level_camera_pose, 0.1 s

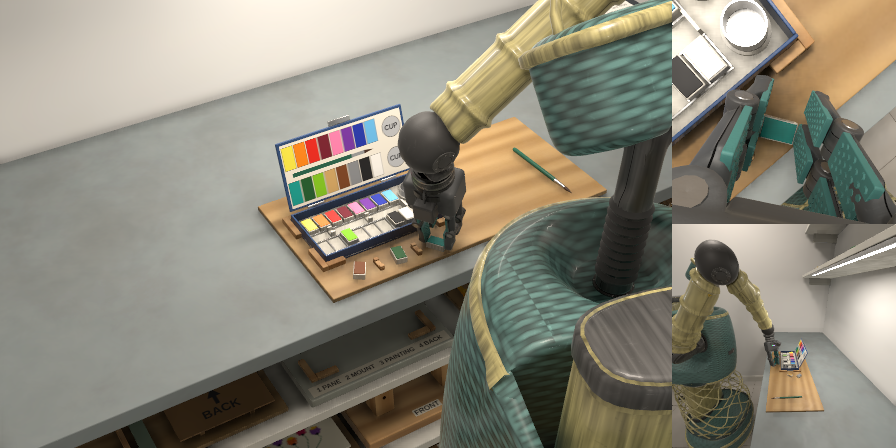R 159 1026 1216, 15 94 31, 90 0 -44, 29. Camera 1827, 0 64 77, 100 1 0
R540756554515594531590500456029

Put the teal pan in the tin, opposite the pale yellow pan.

R540756554515594531590500456020
